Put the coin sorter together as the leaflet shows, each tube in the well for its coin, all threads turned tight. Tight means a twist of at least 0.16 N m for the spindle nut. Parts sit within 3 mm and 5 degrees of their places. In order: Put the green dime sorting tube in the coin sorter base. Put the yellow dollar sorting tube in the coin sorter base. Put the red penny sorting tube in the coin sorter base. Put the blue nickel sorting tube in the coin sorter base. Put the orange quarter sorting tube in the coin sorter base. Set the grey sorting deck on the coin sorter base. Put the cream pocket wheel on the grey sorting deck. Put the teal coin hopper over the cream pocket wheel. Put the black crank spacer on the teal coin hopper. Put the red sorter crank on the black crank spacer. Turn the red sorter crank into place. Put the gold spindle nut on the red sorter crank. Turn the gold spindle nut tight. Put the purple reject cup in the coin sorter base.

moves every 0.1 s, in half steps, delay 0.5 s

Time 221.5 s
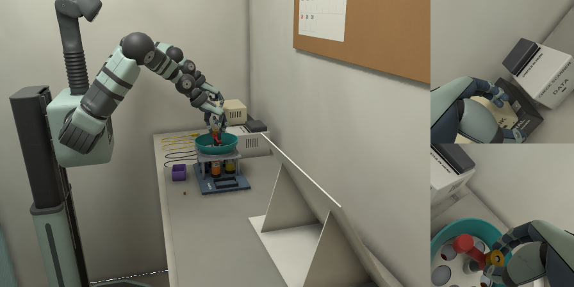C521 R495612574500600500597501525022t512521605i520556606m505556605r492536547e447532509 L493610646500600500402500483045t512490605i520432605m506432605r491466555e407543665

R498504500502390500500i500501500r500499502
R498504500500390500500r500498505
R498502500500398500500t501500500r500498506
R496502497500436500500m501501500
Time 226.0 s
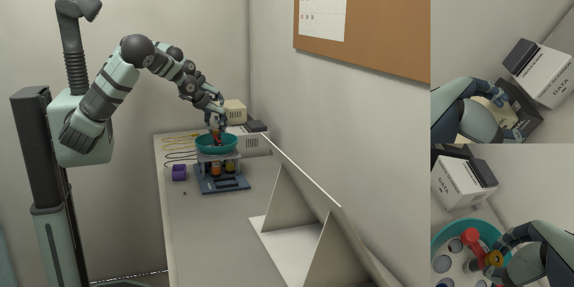C521 R495612574500600499583500555023t512520604i520556605m505557605r492536547e448533503 L493610646500600500402500483045t512490605i520432605m506432605r491466555e407543665

R498502500500398500500m500501500r500499504
R498504500500398500500i500501500r500499504
R498504500500398500500r500499505
R496502499500422500500r500499504
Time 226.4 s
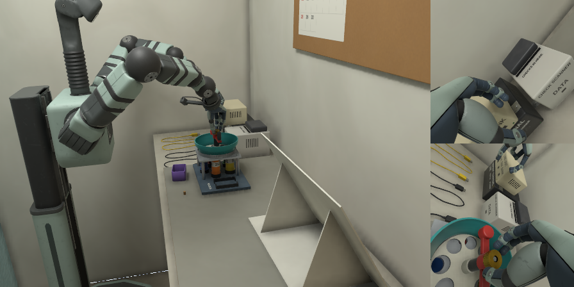C521 R496612574499600500513500599028t512518604i520559605m505559605r492536547e453541494 L493610646500600500402500483045t512490605i520432605m506432605r491466555e407543665

R496500499500462500500r500499504
Rr500500502
hold
hold
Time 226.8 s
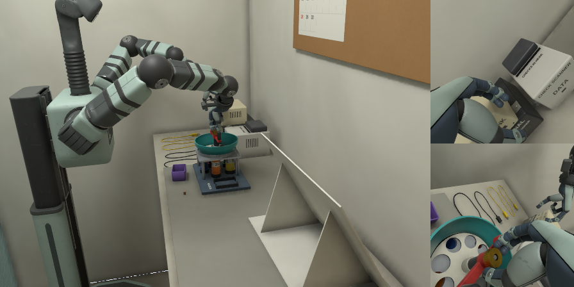C521 R496612574499600500449500586029t512518604i520560605m505560605r492534552e460547506 L493610646500600500402500483045t512490605i520432605m506432605r491466555e407543665

Rt501503501i500496500m500497501
Rt501504501i500494500m500496501
Rt501505500m500495500
Ri500498499m500498499
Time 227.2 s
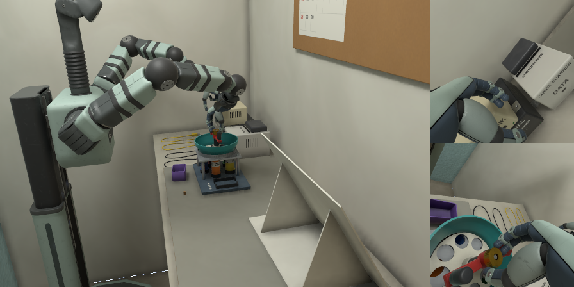C521 R496612574499600500435499576029t512518604i520560605m505560605r492534555e461548510 L493610646500600500402500483045t512490605i520432605m506432605r491466555e407543665

Rt501510497i499495498m500496498r500500499
Rt501516495i499492497m500494497r500500497
R496500497500522500500t502519494i499490497m500493497
R496500499500564500500
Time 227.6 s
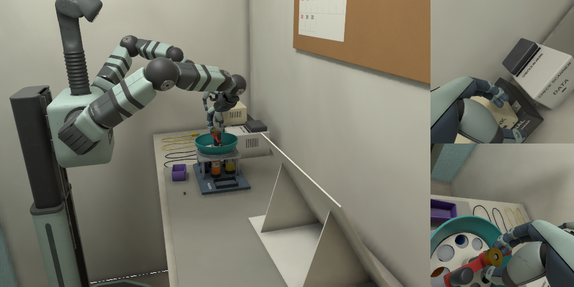C521 R496612574499600500435500576022t512521605i520556606m505556606r492534555e461548510 L493610646500600500402500483045t512490605i520432605m506432605r491466555e407543665

R496500499500592500500t503515496r500500498e480478428
R496500499500600500500t504513496i498493498m499496499r500500498
R496500499500600500500t505514496r500500498
R496500499500600500500t505516495i498492498r500500498
R496500501500602500500m500495498r500500498
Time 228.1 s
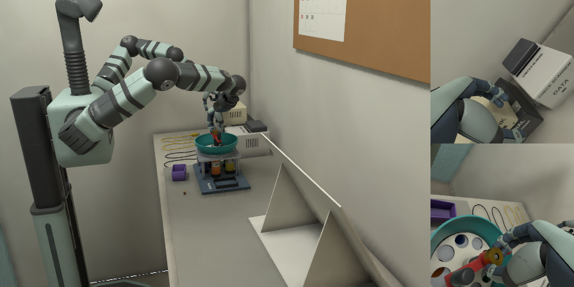C521 R496613574499600500446500584018t511524604i520555605m506554604r492534552e459546504 L493611646500600500402500483045t512490605i520432605m506432605r491466555e407543665

R496500501500602498500t505515496r500501498e478468525
R495500503500600498500
R495500503500600500500
R495500503500600500500t505514496i499493498m500496499r500501499
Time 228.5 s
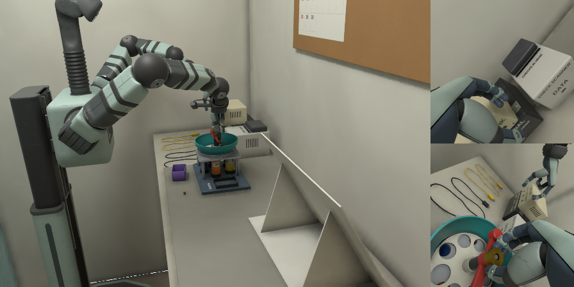C521 R496613573499600500517500599018t511523604i520555605m505553604r492534550e454541494 L493610646500600500402500483045t512490605i520432605m506432605r491466555e407543666

R495500503500602500500
R497500504500604500500t509512497
R497500504500604500500t511511497
R497500504500580500500i499495499
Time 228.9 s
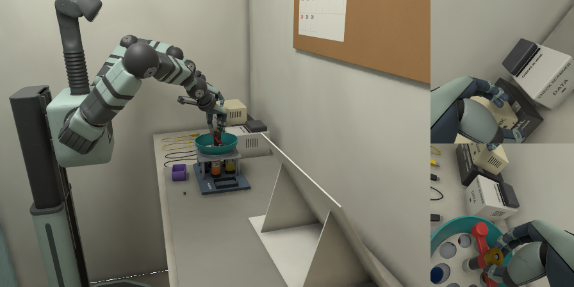C521 R496613573499600500585501553018t509523604i520554605m505553604r492535548e449534503 L493610646500600500402500483045t512490605i520432605m506432605r491466555e407543665

R497502504500538500500t511511497m500496498
R496502499498512500500t507511498m500494498
Rm500493497
R498502500500500500500
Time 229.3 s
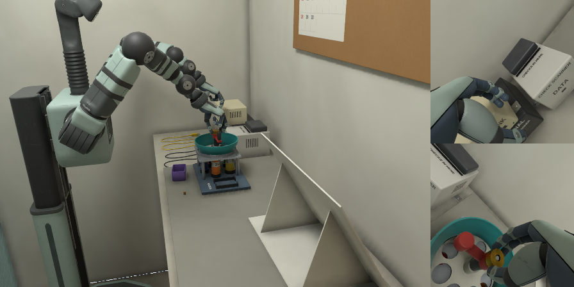C521 R496613573499600500598501479018t508524604i520554605m505554605r492536547e444532527 L493610646500600500402500483045t512490605i520432605m506432605r491466555e407543665

R498500500500480500500t503506499i499497499m500496499
R498500500500446500500t500500499i500501500m500500501e513488437
R498500500500420500500m500501500
R498500498500412500500t499499500
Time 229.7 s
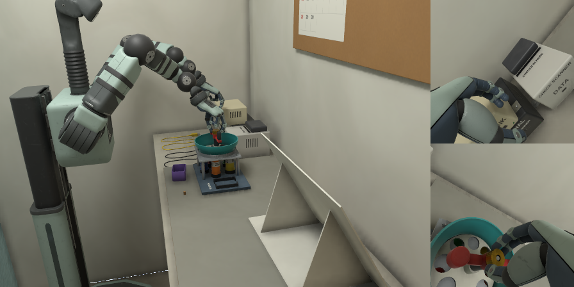C521 R495613574500600500593500463019t512524604i521554605m505556605r492536547e442534533 L493610646500600500402500483045t512490605i520432605m506432605r491466555e407543665

R499500496500412500500i500501500m500501499
R498500498500414500500t499499500i500502500
R500502498500432500500t500497500i500504500m500504500
R500502498500466500500i500503500m500503500
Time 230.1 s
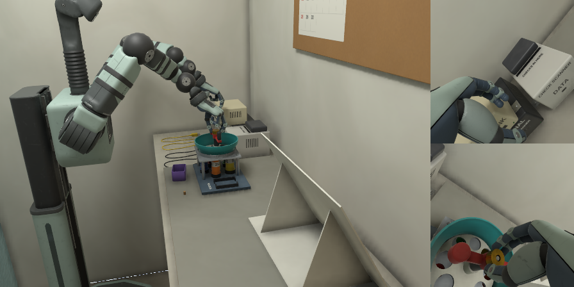C521 R495612574500600500599500489021t512523604i521555605m505557606r492536547e445532522 L493611646500600500402500483045t512490605i520432605m506432605r491466555e407543665

Rm500501500
Ri500501500r500500501
Ri500501500r500499504
Rr500499504
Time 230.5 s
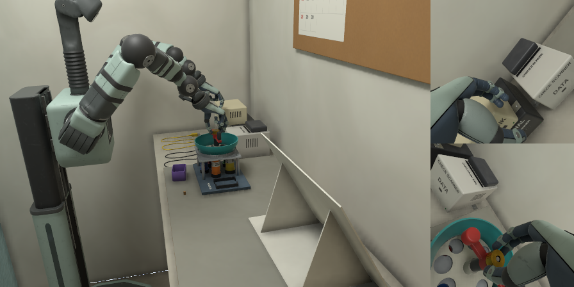C521 R495612574500600500586500550024t512521604i521557605m505558605r492536547e448533503 L493610646500600500402500483045t512490605i520432605m506432605r491466555e407543666

R498500498t501502500i499498500m500499500r500498507
Rt501505500i499495500m500496500r500499505
Ri500495500m500496500
Rt500499500m500496500
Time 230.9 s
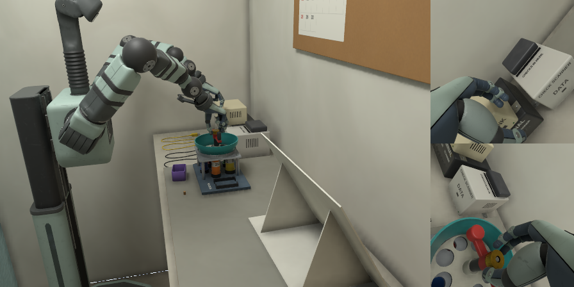C521 R495613574500600500582501558029t512518604i521559605m505560605r492536548e449534502 L493610646500600500402500483045t512490605i520432605m506432605r491466555e407543665

Rt501504499i500499499m500500499
Rt501512497i499496498m500497498r500500498
Rt502519494i498493497m500494497
Rt502519494i499492498r500500497
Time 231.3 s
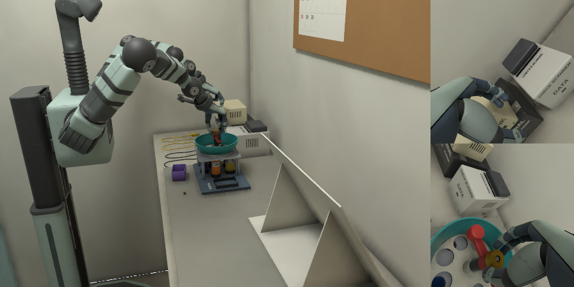C521 R496613574499600500582501558024t512520604i520557605m505558605r492534555e449534502 L493610646500600500402500483045t512490605i520432605m506432605r491466555e407543665

R500500500500506500500i499492498m500493498
R500500500500536500500t501517495r500500498
R500500500500570500500r500500498e486486567
R498500500500586500500r500500498
R498500500500588498500t505517495r500500498
